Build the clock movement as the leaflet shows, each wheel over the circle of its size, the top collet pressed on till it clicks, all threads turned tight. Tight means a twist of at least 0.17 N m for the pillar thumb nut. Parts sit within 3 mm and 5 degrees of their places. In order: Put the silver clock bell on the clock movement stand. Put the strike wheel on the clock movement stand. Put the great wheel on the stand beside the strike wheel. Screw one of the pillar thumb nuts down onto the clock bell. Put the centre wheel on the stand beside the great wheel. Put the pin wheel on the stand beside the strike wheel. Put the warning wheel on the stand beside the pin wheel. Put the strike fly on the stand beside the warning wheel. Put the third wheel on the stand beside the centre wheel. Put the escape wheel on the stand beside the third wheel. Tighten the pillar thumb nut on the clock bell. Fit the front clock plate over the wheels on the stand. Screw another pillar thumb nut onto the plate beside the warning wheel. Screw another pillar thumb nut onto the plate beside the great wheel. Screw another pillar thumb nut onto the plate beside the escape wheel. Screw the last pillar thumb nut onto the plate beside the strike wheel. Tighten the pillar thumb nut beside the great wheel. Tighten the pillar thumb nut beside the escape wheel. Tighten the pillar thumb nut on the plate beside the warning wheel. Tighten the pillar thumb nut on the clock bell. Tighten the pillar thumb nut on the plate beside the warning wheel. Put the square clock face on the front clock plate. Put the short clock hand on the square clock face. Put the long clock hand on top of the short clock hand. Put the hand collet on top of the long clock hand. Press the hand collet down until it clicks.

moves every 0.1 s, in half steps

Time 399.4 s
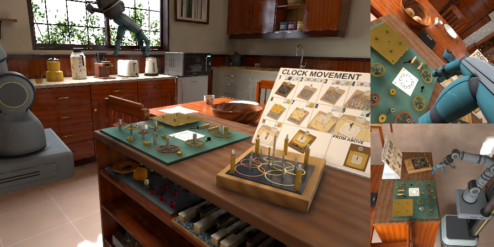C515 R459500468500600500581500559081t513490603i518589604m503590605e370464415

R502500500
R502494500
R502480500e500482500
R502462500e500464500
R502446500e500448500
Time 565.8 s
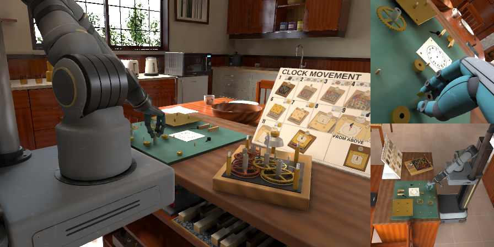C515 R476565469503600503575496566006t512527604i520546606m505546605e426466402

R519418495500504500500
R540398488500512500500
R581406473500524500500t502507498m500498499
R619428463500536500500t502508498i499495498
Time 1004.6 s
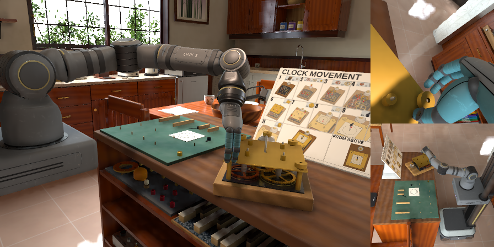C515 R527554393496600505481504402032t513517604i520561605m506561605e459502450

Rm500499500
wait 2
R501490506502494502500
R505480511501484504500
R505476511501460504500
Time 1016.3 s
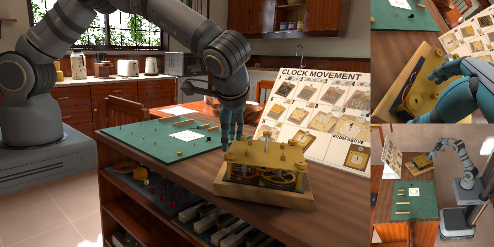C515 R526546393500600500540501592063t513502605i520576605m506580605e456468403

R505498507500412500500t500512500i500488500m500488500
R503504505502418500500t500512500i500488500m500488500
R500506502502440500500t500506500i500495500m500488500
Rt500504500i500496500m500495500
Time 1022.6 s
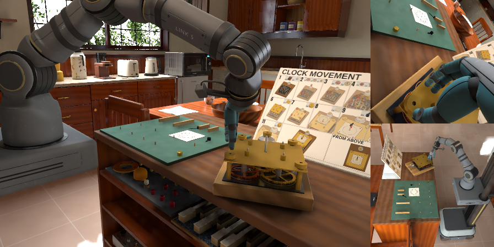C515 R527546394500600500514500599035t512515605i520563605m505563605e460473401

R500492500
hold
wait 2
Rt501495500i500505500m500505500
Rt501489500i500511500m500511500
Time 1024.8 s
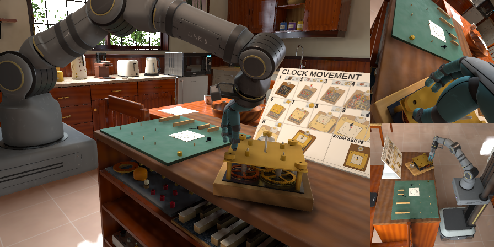C515 R527547394500600500490500599036t513516604i520564606m505564606e464479399

hold
Rt501512498i499492499m500495499
Rt500502499i500497499m500497499
Rt500498500i500501500m500499500
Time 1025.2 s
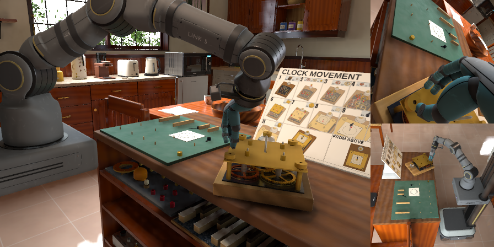C515 R527547394500600500490500599025t513522604i520559605m505560605e464479399

hold
hold
hold
R500510500
R500522500
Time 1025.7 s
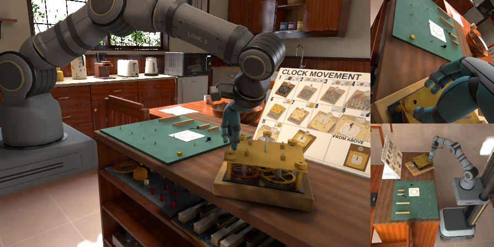C515 R527547394500600500490500599032t513517604i520562605m505562605e464479399

R500530500
R500532502
R500530502
R500528502
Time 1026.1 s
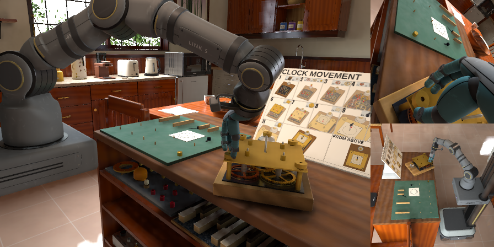C515 R527552394500600500490500599032t513517604i520562605m505562605e465480399

hold
R500510500
hold
hold
hold
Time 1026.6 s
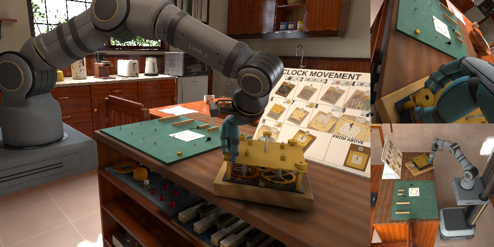C515 R527554394500600500490500599032t513517604i520562605m505562605e465481399

R500500500500492500500
R500500500500484500500
R500500500500472500500
R500500502500466500500
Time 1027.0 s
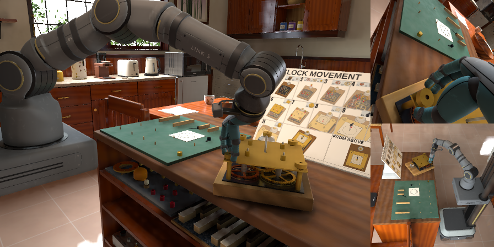C515 R527554394500600500483500599032t513517604i520562605m505562605e466483398

R502500502500466500500
R502500502500470500500
hold
hold
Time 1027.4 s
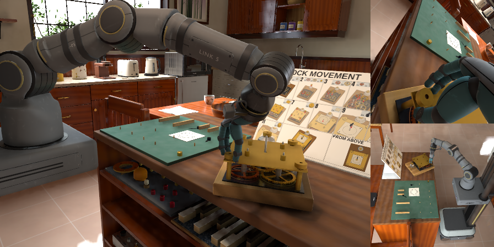C515 R527554394500600500467500594032t513517604i520562605m505561605e468487398

hold
hold
Rt500502500i500497500m500497500
R500498502t500505500i500494500m500495500
hold
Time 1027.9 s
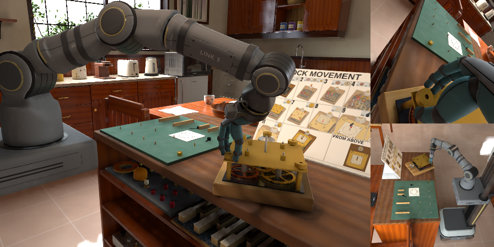C515 R527554394500600500466500594029t513519604i520559606m505559605e468488398

Rt500504500i500494500m500495500
Rt500499500i500494500m500495500
Ri500494500m500495500
Ri500499500m500495500
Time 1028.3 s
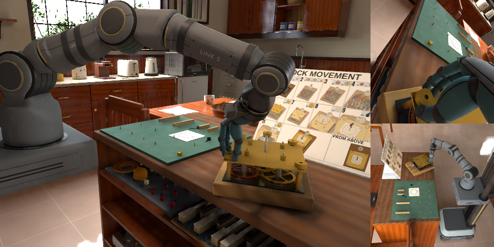C515 R527554394500600500466500594022t513520604i520554606m505553605e468487398

R500500500m500495500
Rm500495500
Rt500506499i499494498m500497498
Rt501517496i498489497m500493496
Rt503527490i498484494m499488493
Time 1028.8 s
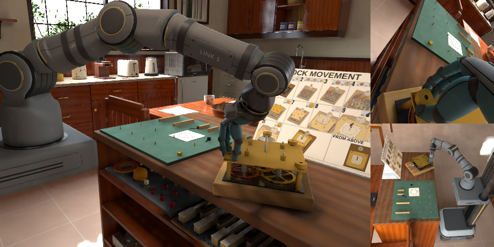C515 R527554395500600500466500594017t513521604i520553606m505550605e468487398

R500500500500502500500t503529489i497483494m499487493
R500500500500506500500t502522493i498487495m500490495
R500498500500514500500m501491496
R500498500498520500500t502521493i498487495
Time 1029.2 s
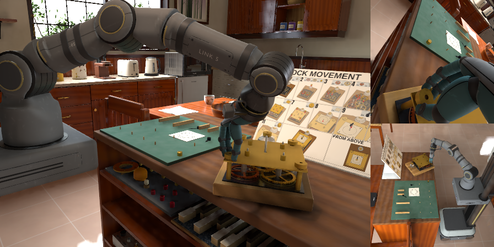C515 R527554394500600500468500595016t513522604i521552605m505549604e468487398

R500498500498524502500
R498498500500526500500t502525491i497486495m499490495
R498500500500526500500t503528489i496484494m499488494
R498498500500526500500t505530487i496483493m499487493
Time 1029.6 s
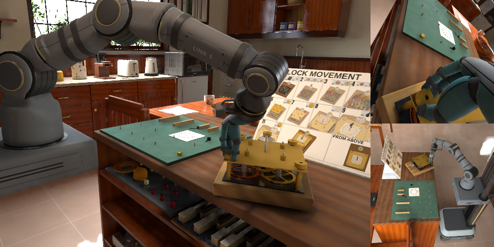C515 R527554394500600500483500599016t511522604i520552605m506549605e466483398

R500500500500526500500t506527489i497484494m499488494
R500498500500526500500t507530487i498483493m498486493
R500498500500526500500
R498498500500522500500m500487493
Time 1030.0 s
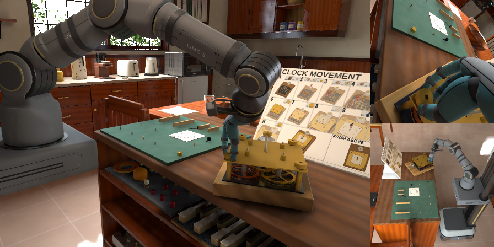C515 R527554394500600500495500600013t510523604i522551605m502547604e465480398

R498498502500518500500i496482493m502490494
hold
hold
hold
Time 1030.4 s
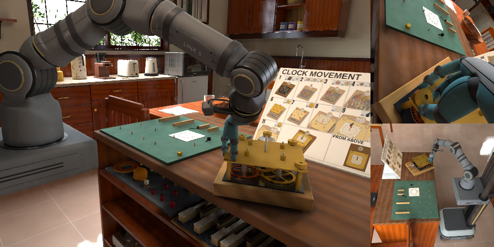C515 R527554394500600500503500600012t509524603i525550605m503547604e464478399

Rt509529487i492483492
hold
R498500502
R498500502500504500500e501498508
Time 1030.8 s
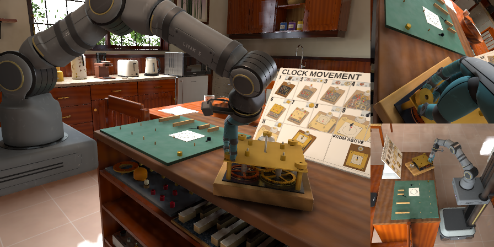C515 R527554394500600500503500600014t511523604i519552606m503547604e464478399

R498500502500510500500
R498498502500516500500
R498498502500522500500
R498498502500524500500
